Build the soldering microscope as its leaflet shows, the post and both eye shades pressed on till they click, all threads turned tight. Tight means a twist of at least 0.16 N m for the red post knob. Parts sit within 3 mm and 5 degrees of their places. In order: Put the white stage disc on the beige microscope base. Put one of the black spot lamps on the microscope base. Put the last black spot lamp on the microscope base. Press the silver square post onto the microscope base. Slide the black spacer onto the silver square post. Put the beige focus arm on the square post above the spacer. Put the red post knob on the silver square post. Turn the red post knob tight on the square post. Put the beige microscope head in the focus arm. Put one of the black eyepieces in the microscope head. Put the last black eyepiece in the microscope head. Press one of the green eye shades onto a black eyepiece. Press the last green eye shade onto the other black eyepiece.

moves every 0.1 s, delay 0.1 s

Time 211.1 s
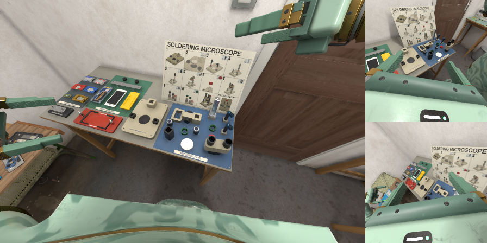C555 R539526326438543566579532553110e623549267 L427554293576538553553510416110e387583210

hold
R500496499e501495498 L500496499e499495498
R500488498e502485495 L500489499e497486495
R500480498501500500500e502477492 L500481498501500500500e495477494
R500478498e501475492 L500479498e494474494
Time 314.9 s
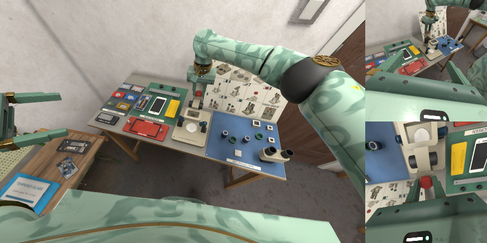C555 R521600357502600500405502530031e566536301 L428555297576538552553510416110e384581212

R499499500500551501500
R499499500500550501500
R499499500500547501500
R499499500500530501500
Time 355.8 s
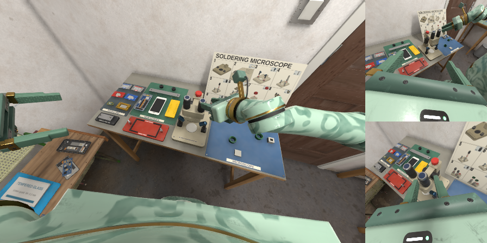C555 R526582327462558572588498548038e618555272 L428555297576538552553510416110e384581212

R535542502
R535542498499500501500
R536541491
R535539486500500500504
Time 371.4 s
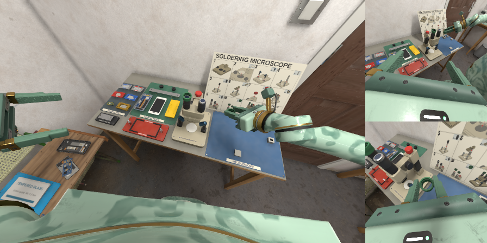C555 R547593329461555574588499548035e631555251 L428555297576538552553510416110e384581212

R460470505501500500500
R460470505
R464473504
R469477503
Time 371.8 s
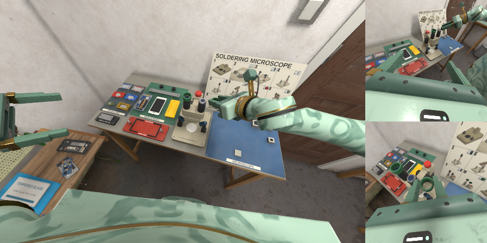C555 R529580331461555574588498548035e620557269 L428555297576538552553510416110e384581212

R480489502
R490500501
R497504500
R499503500
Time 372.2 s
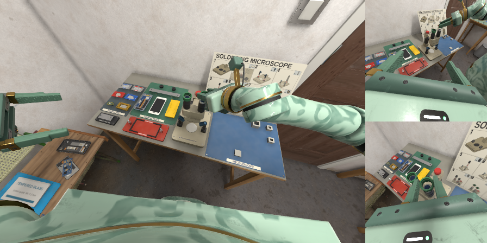C555 R520575332461555574588498548035e612556278 L428555297576538552553510416110e384581212

R499502500
hold
hold
hold
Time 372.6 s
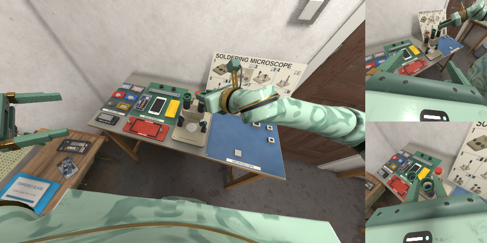C555 R519576332461555574588498548035e611557278 L428555297576538552553510416110e384581212

R499504499500500499500
R499508499
R499508500500500499500
R500506500
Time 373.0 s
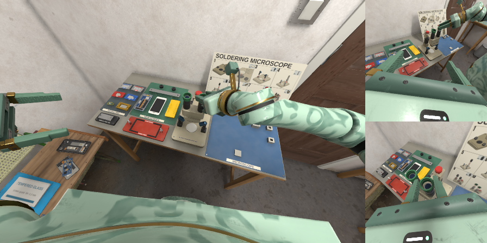C555 R519578332462555574588497548035e611558278 L428555297576538552553510416110e384581212

R500505500
R500506500
hold
hold
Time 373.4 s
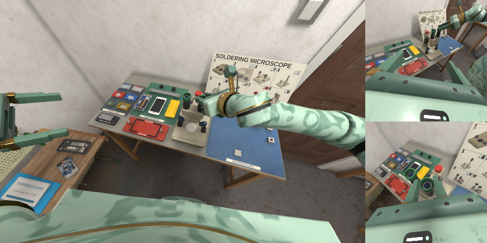C555 R519580332462555574588497548035e611560278 L428555297576538552553510416110e384581212

R500503500
R500502500
R500500500500500500500
R500497500501500501500
R500495500502500501500
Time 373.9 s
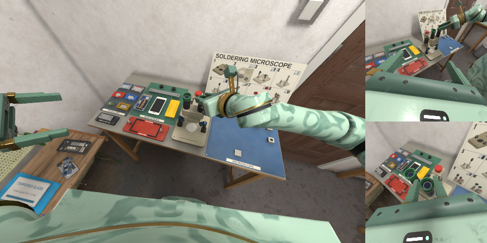C555 R519579332462554575588497548035e611560278 L428555297576538552553510416110e384581212

R500495499502500501500
R500499499502500501500
R501502500
R501504500
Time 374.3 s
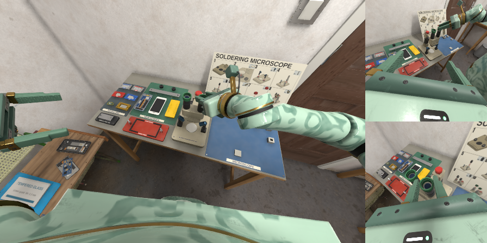C555 R519578332461552576588497548035e611560277 L428555297576538552553510416110e384581212

R500504500
hold
hold
hold
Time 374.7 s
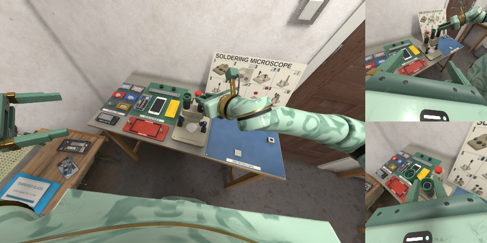C555 R519579332461551576588497548035e611561276 L428555297576538552553510416110e384581212

R500504500
R500507500499500500500
R500509500
R500512500
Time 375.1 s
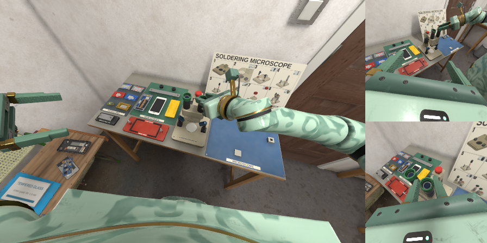C555 R519580332460550577588497547035e612562276 L428555297576538553553510416110e384581212

R500514501
R500515501
R500516501
hold
